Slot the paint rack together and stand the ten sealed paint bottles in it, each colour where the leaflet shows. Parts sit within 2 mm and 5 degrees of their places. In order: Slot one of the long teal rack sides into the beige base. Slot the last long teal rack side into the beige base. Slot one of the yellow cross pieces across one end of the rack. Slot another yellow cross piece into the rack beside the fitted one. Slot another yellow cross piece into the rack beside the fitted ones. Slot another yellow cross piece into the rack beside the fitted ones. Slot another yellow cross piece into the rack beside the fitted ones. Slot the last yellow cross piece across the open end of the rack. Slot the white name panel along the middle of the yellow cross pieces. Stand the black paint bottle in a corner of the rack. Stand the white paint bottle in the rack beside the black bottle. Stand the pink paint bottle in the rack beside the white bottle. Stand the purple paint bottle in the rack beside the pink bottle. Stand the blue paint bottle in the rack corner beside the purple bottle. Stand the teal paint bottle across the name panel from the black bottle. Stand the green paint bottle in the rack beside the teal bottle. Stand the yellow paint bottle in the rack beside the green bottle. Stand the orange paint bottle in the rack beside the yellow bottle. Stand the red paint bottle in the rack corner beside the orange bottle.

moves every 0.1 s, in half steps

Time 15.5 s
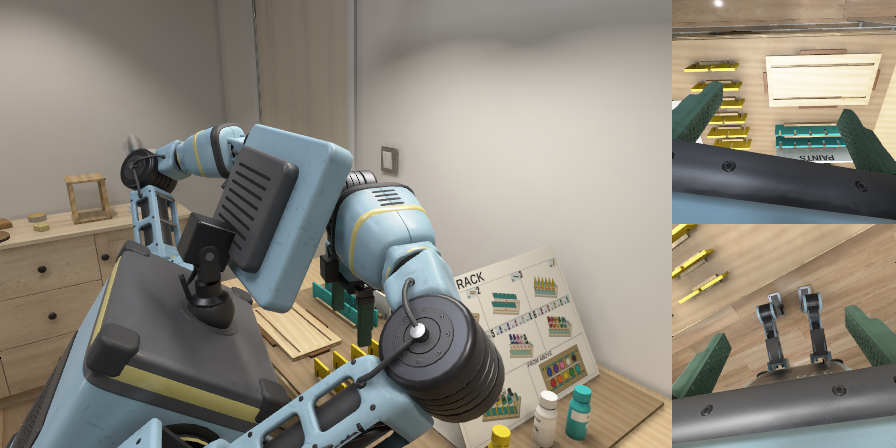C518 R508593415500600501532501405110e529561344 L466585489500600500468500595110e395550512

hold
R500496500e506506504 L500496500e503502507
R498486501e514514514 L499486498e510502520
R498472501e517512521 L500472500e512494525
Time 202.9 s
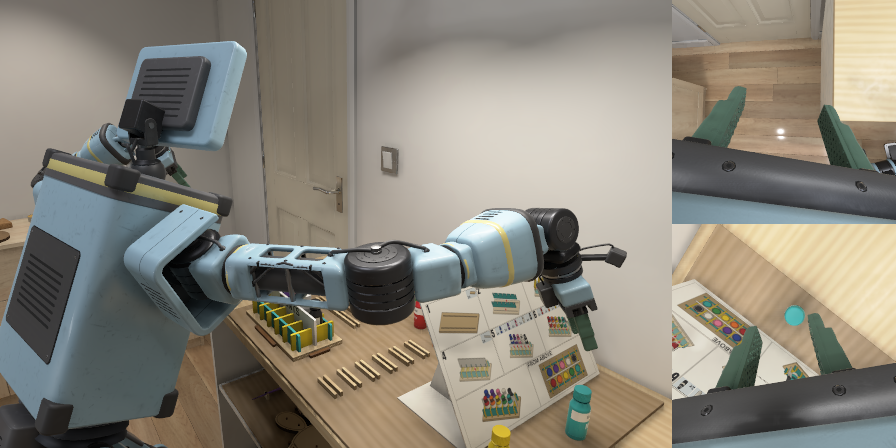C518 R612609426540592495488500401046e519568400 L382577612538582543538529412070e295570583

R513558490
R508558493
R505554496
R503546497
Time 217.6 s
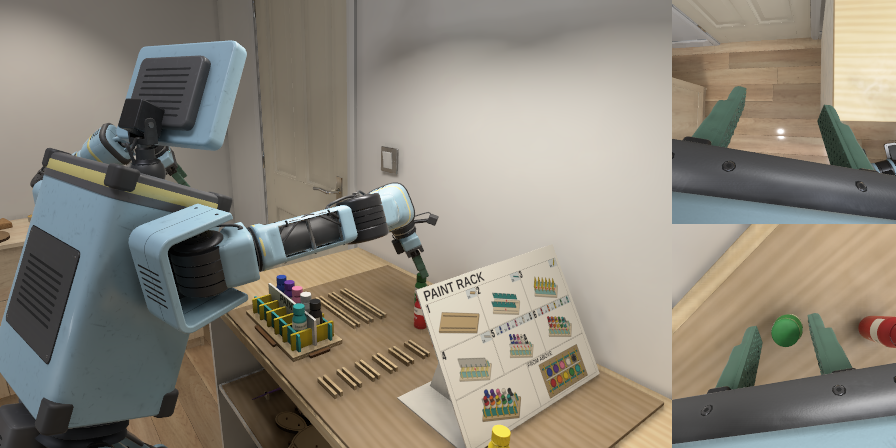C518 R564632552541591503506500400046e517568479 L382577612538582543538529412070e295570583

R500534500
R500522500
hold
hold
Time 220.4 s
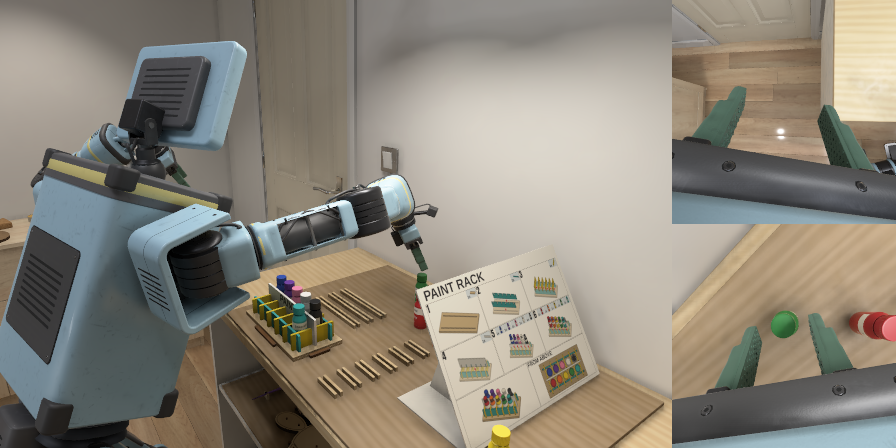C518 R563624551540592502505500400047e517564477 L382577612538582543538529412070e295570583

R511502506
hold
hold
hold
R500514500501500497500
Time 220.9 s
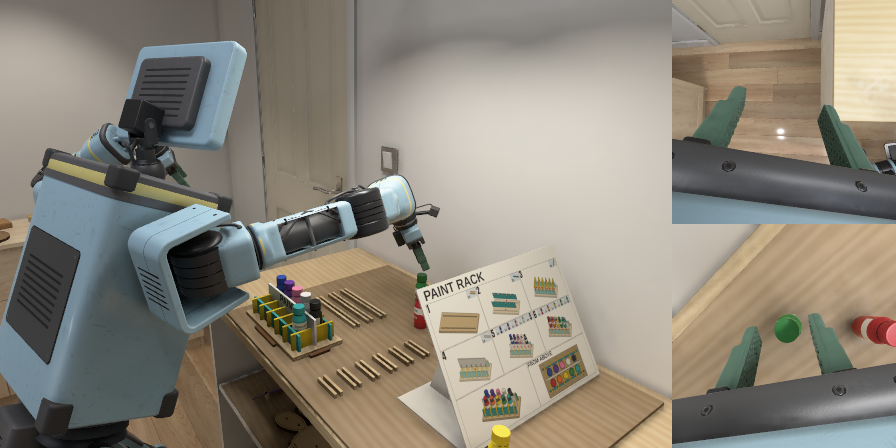C518 R564624552540592502506500400047e517565478 L382577612538582543538529412070e295570583

R498528501
R498542501
R500542500
R500536500
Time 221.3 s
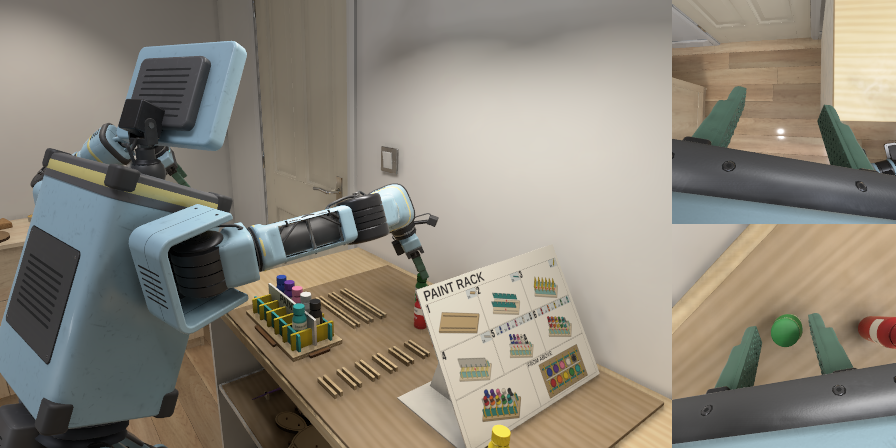C518 R564632552541591503506500400047e517568478 L382577612538582543538529412070e295570583

R500524500
R500512500
hold
hold
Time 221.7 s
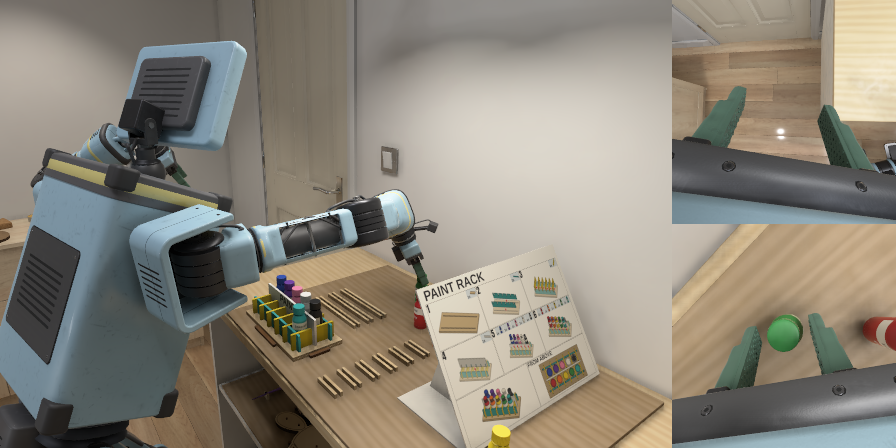C518 R564635552541591503506501400047e517570479 L382577612538582543538529412070e295570583

R498500501500498500460
R500500500500498500460
R500500500500500500460
hold
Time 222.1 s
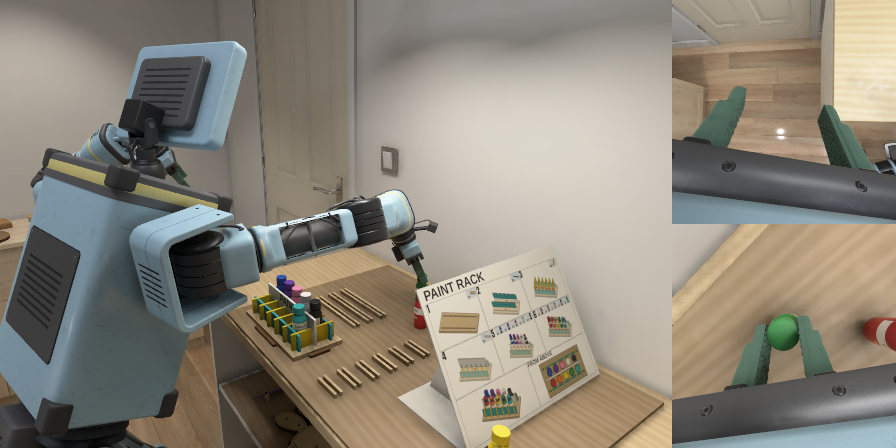C518 R564635552541591503506501400027e517570478 L382577612538582543538529412070e295570583

R500498500
R500484500
R500468500
R493458498
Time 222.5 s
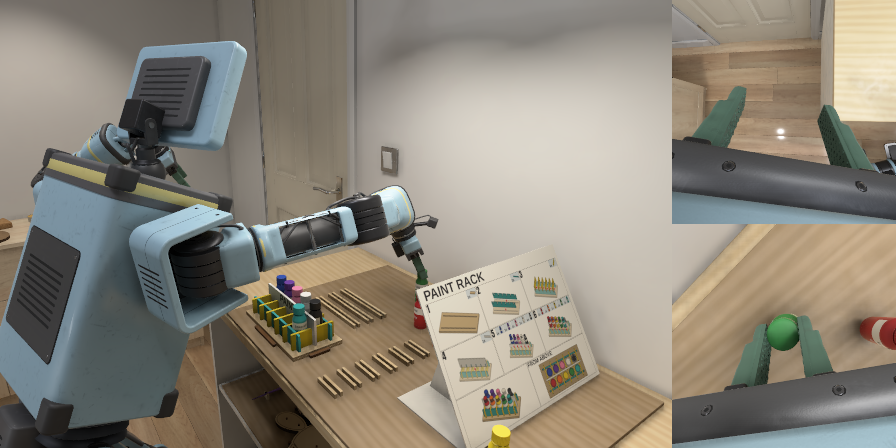C518 R564631552541591503506500400027e517568478 L382577612538582543538529412070e295570583

R481456497500502500500
R462458496500504500500
R441460491500510500500
R420462486500520500500
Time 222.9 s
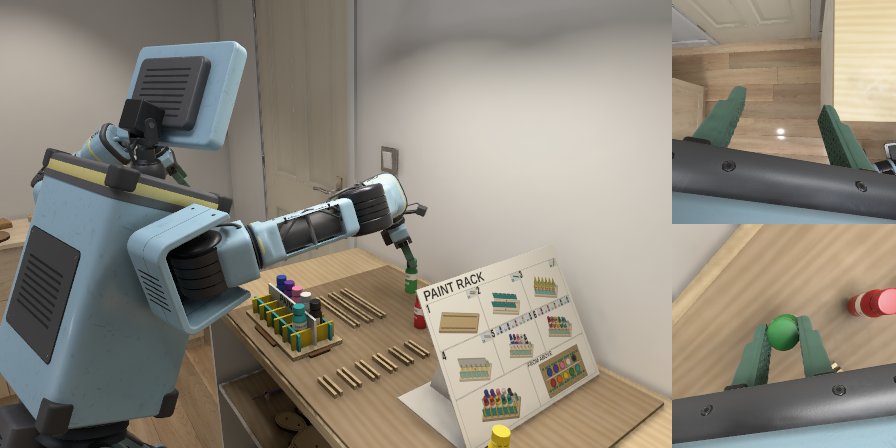C518 R554622550541591501501501400027e518562475 L382577612538582543538529412070e295570583

R406464479500530500500e494456491
R398466475500534500500
R397468472498536501500
R396468465498538501500
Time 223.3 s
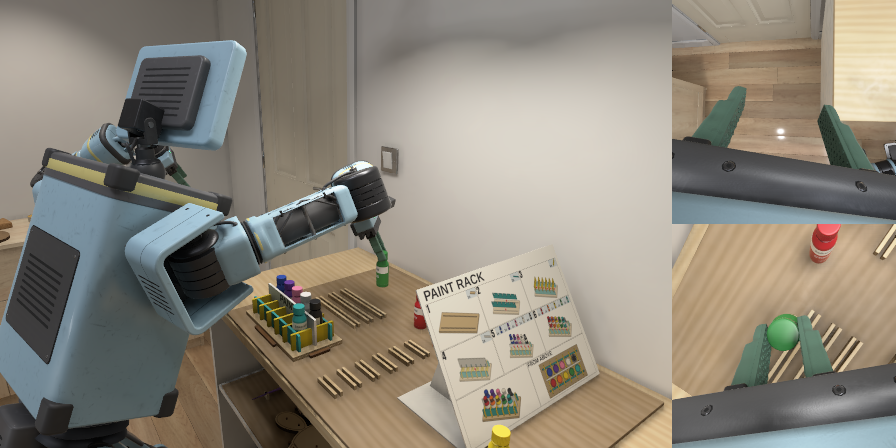C518 R535616546541591493480501402027e516554474 L382577612538582543538529412070e295570583

R399468460500538500500
R400468458501538502500
R400468453499538503500
R401468451498538501500e486466501
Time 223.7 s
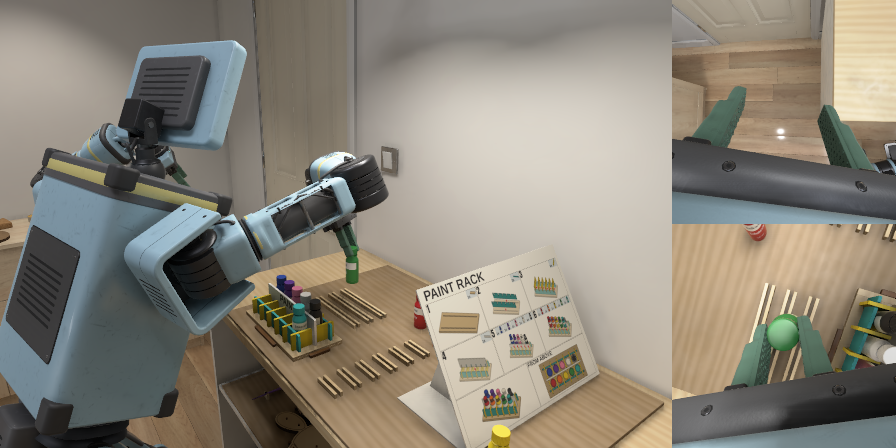C518 R511608535536591481451501413027e515548473 L382577612538582543538529412070e295570583

R402468448498538501500e484460498
R405468443498538501500e479450495
R408468440500538500500e479450491
R413472437500538500500e485462489
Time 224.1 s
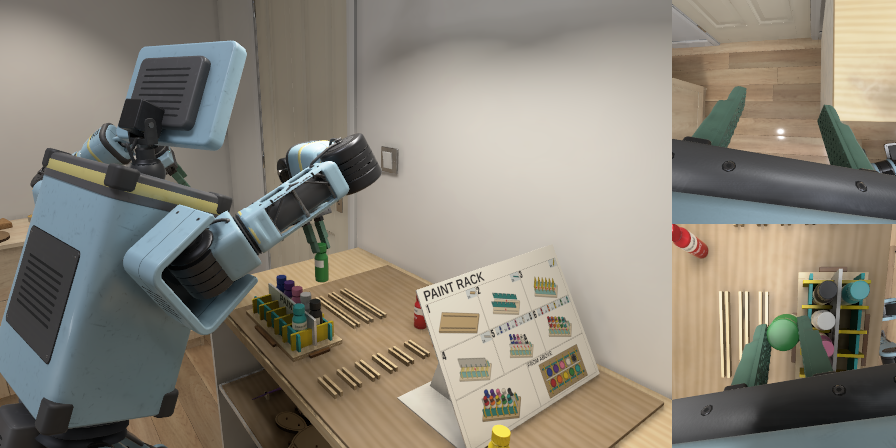C518 R491602523530591472429502430027e511538472 L382577612538582543538529412070e295570583

R415476437499536503500e489470487
R425484441499528503500
R440494451500520500500
R455508462
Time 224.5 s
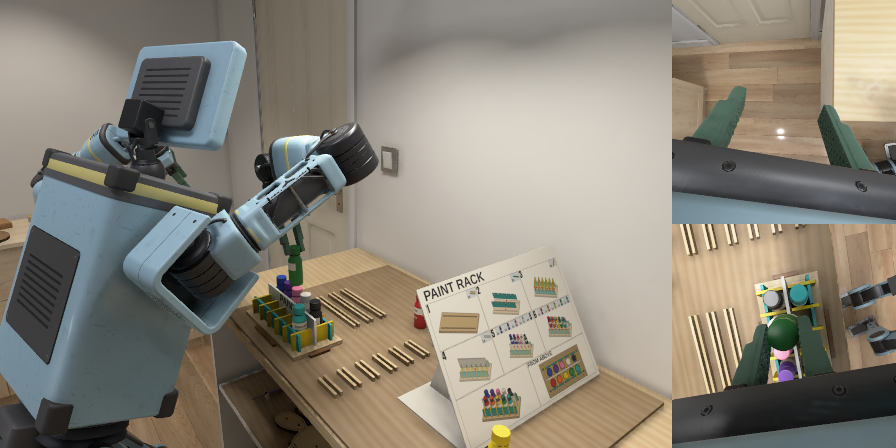C518 R476599511524591467417502444027e509533469 L382577612538582543538529412070e295570583

R469522471498504501500
R483542485
R494558496e504518516
R498568501
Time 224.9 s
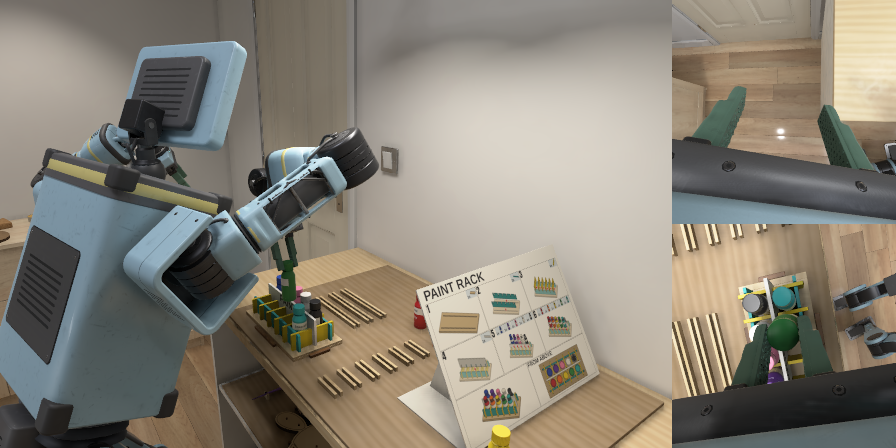C518 R473609508523591466417501444027e509535472 L382577612538582543538529412070e295570583

R500568500
R499558498
R500540500
R500518500
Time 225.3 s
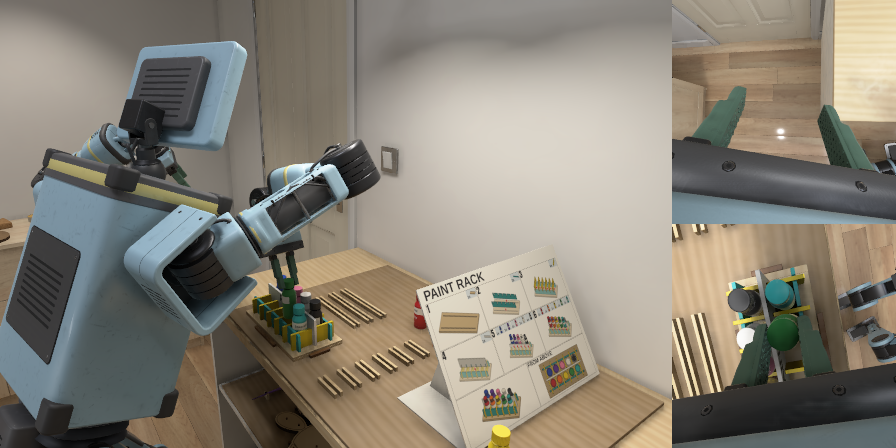C518 R473620508523591466417500444027e510541476 L382577612538582543538529412070e295570583

hold
hold
hold
R501504504501502502500
R503508507
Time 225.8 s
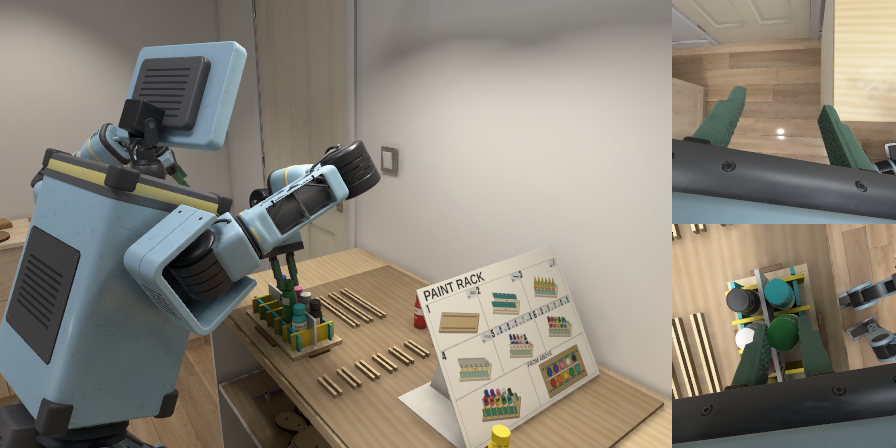C518 R473621509523591466417500445027e511542476 L382577612538582543538529412070e295570583

R502514506
R501518502
R500526500
R500530500
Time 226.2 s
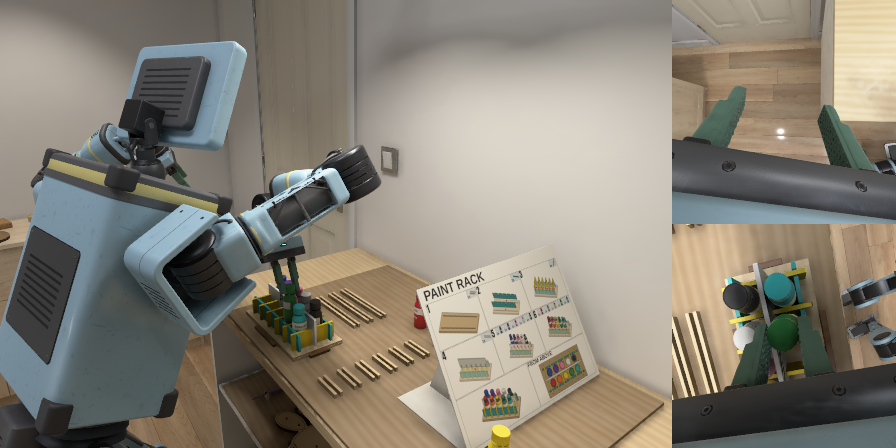C518 R473625509522592466416500445027e511544477 L382577612538582543538529412070e295570583

R500530500
R500528500
R500526500
R500520500
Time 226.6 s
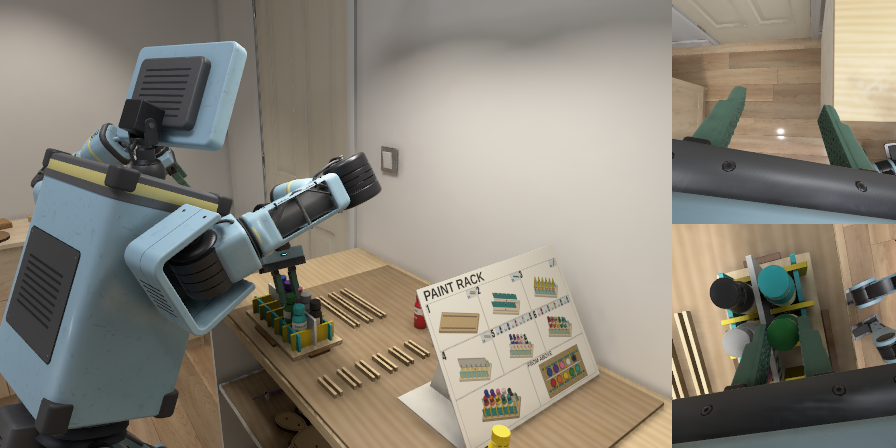C518 R473631509522591466416500445027e512548479 L382577612538582543538529412070e295570583

R500514500e498502505
R500508500
hold
hold
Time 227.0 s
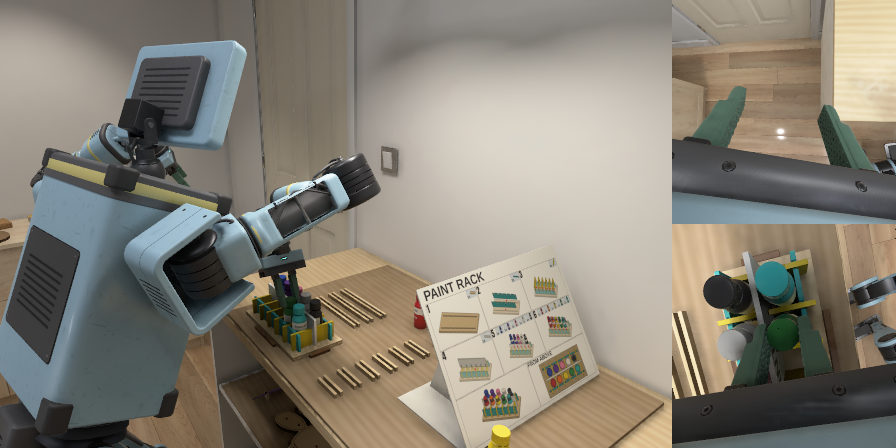C518 R473633509522591466416500445027e511549480 L382577612538582543538529412070e295570583

R499498498
R501494497
R501498497
R500504500
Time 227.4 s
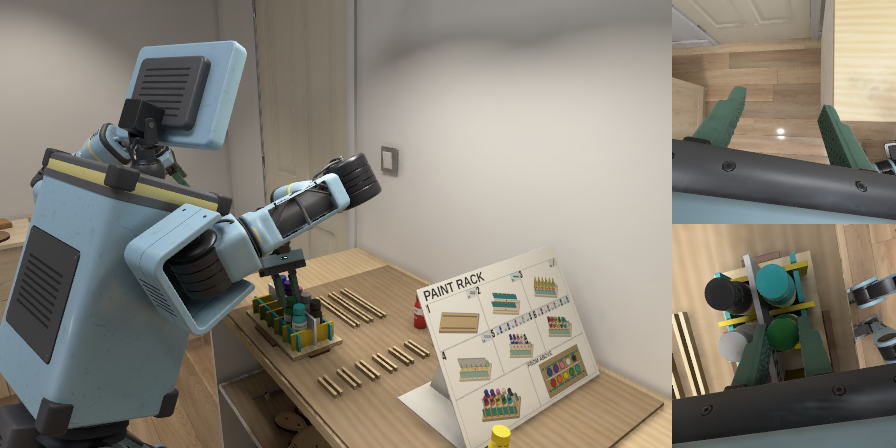C518 R474633509522592466416500445027e512548479 L382577612538582543538529412070e295570583

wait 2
R500502500
hold
R500502500500500500510
hold
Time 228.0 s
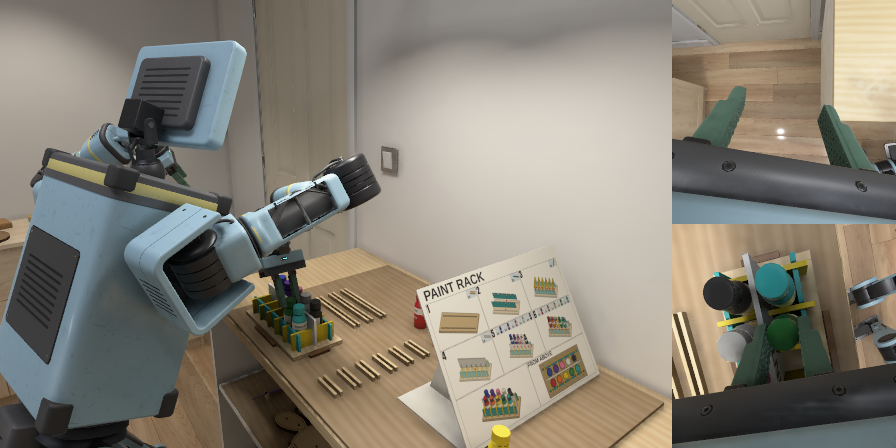C518 R474633509522591466416500445027e511549480 L382577612538582543538529412070e295570583

hold
hold
R500498500
R500486500
R500470500
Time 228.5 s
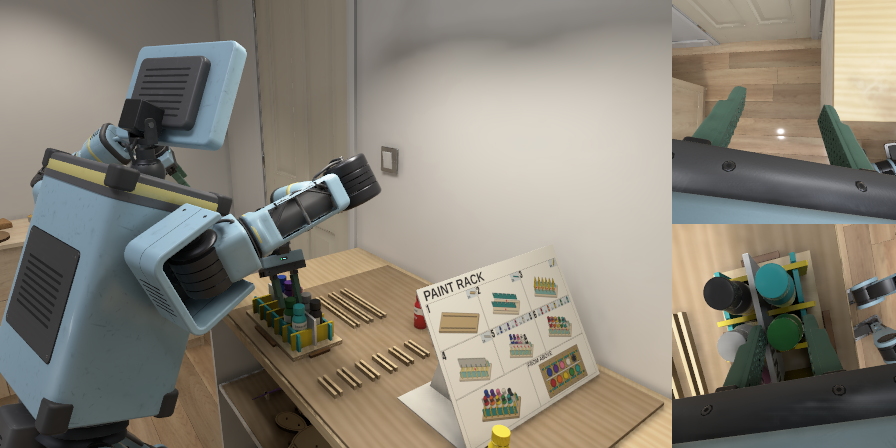C518 R474632509522591466416500445037e511548479 L382577612538582543538529412070e295570583

R501454497
R504448494500500500509
R511452479501500502500
R519460460501500504500
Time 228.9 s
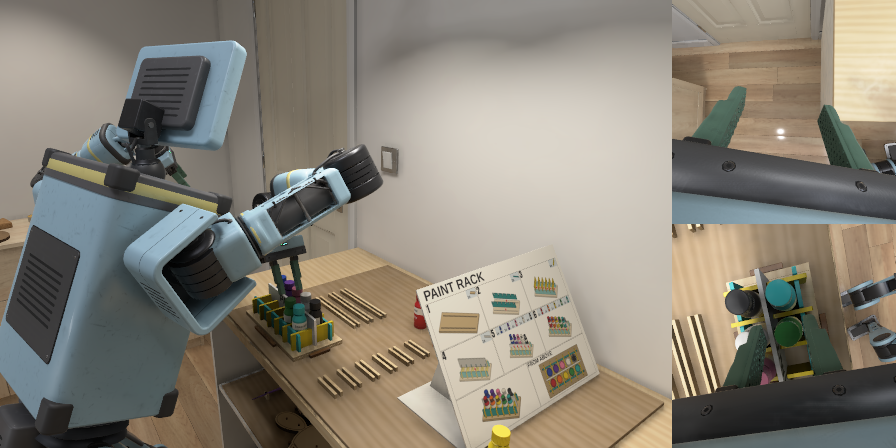C518 R475622507522592467416500445037e513543474 L382577612538582543538529412070e295570583

R531466441502498510500e533484410
R540468426505496517500e545496373
R544474416509496524500e546520344
R548476415514494529500e537538325
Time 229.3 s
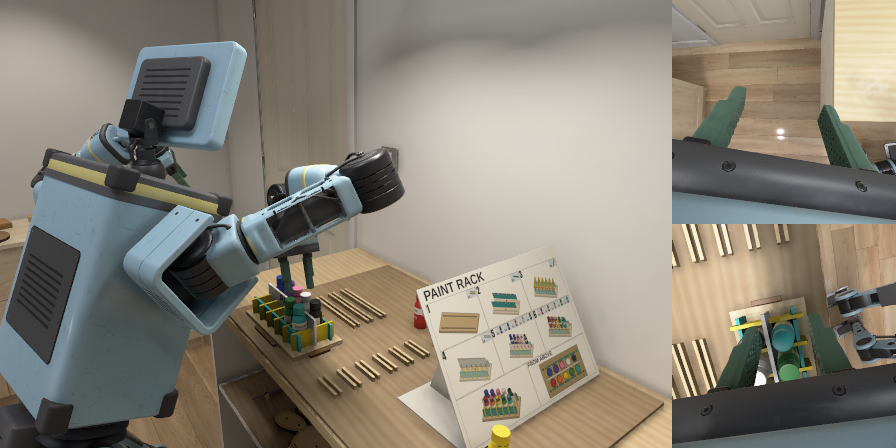C518 R483615492511595472418493443046e521543448 L382577612538582543538529412070e295570583

R549480416514494529500e519552323
R550480418514496525500e499560327
R551478418514496520500
R554478419515496518500
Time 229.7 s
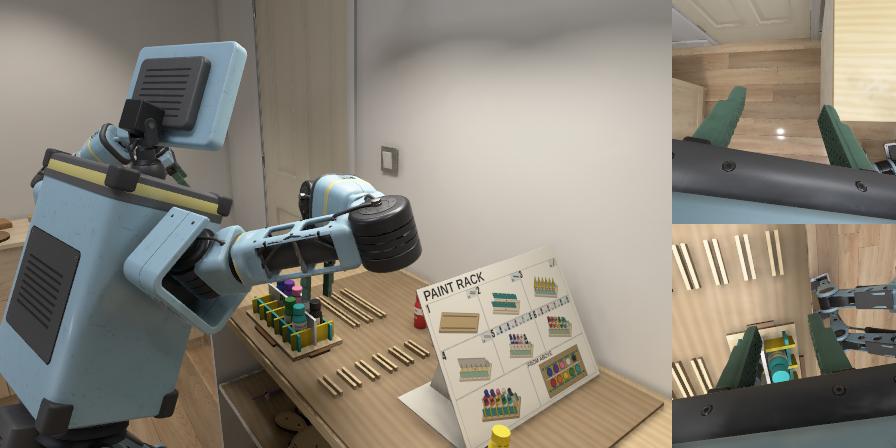C518 R493610474494598483423485438046e521556410 L382577612538582543538529412070e295571583

R559478419516498513500
R562478422514500509500
R564478423513500506500
R567478424511500502500e447554431 Le500502500
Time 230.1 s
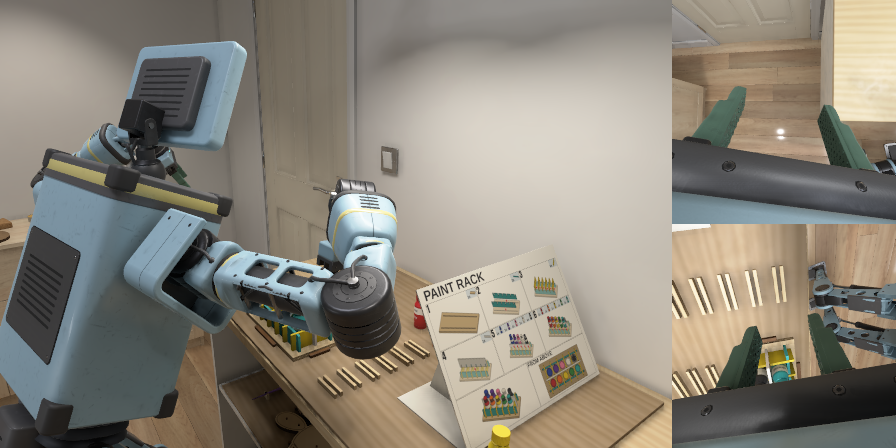C518 R505606459487599494425486436046e510574386 L382576612538582543538529412070e295571583

R571478423510500498500e451532442
R573478422507500495500e455514451
R575480423505500491500e461506461
R575482428503500490500e468498467
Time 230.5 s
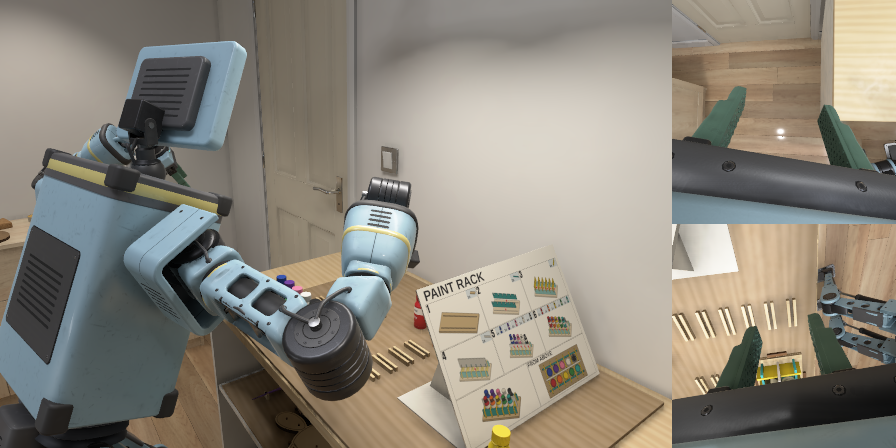C518 R519601442488599502425492435046e500579375 L382577612538582543538529412070e295571584

R576486430500500489500e473490476
R575490434497500488500e478484483 Le496494495
R574496437495500487500e482480486
R571500440492498486500e485476489
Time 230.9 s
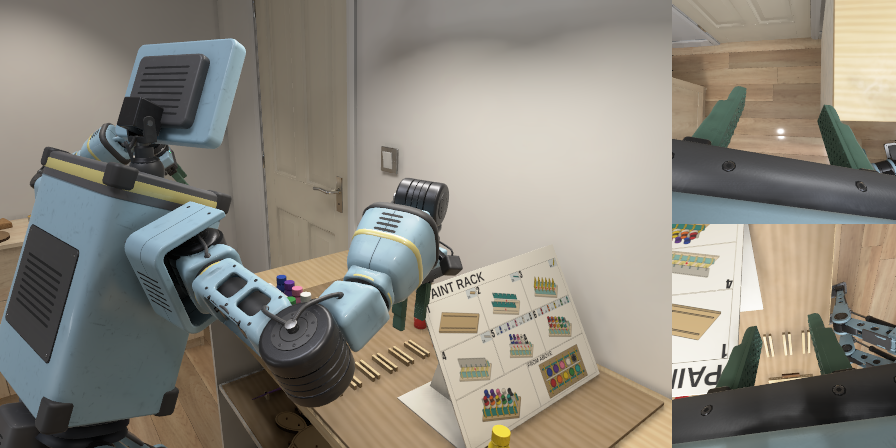C518 R537599425497600502425499434046e494577370 L382577612538582543538529412070e295570583

R567500446490498487500e488468492
R562502450490498487500e491468495
R558506456490498487500e492468497
R556512457489498489500e492468497
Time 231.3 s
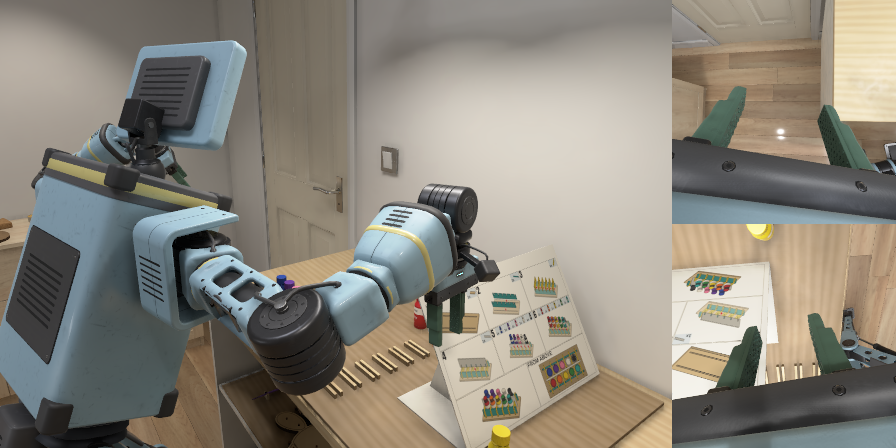C518 R550599414506600496426502433046e491570368 L382576612538582543538529412070e295571584

R553518460488498492500e499468503
R552522462490498491500e501476504
R545528467491498493500
R540528469493498494500
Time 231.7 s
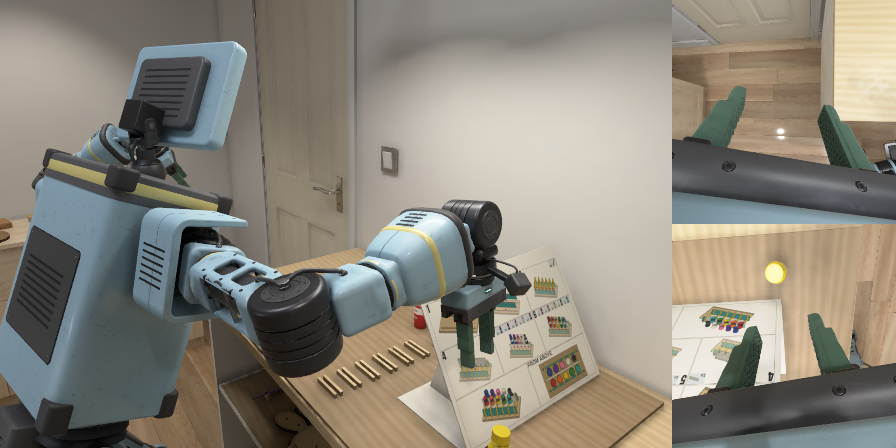C518 R560604406511599488427501432046e492566369 L382577612538582543538529412070e295571584

R534532476496500495500
R529536480497500497500
R524540484
R518544486
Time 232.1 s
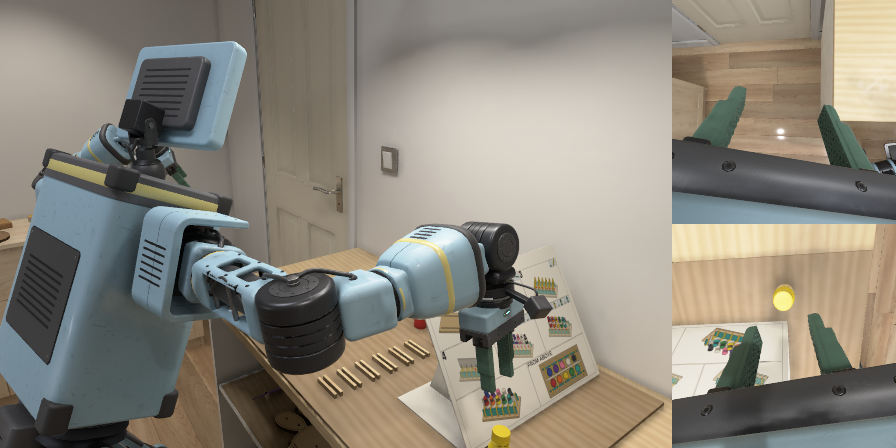C518 R567612401513598486427500432046e493566370 L382577612538582543538529412070e295571584

R513550489
R510552492
R507544495
R503534497
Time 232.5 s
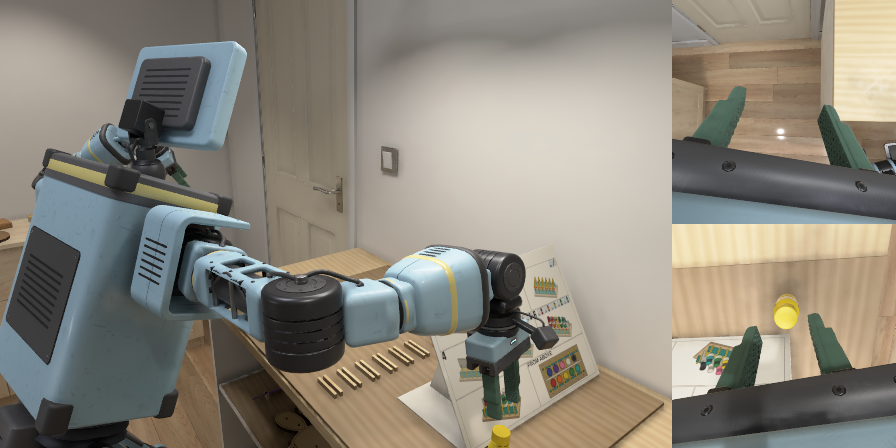C518 R569621399513598486427500432046e494566370 L382577612538582543538529412070e295571584

R500518500
R500504500
hold
hold
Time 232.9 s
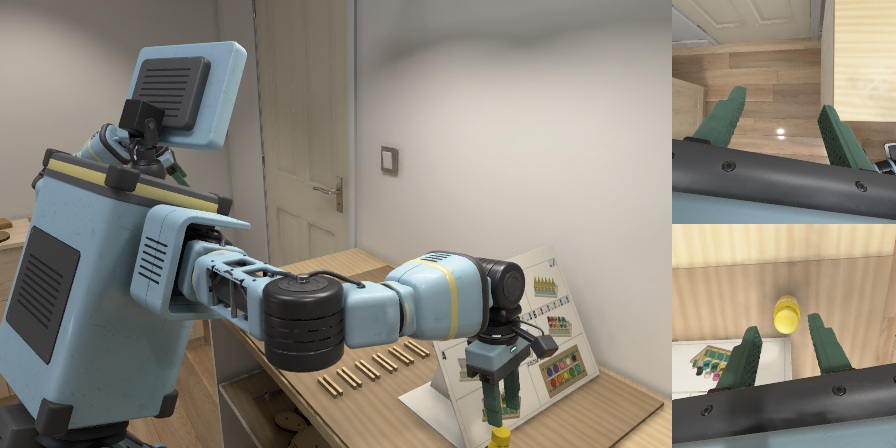C518 R569624399514598486427500432046e494566370 L382577612538582543538529412070e295571584

R499514498e499508498
R499530498499500498500
R500540500
R499544498
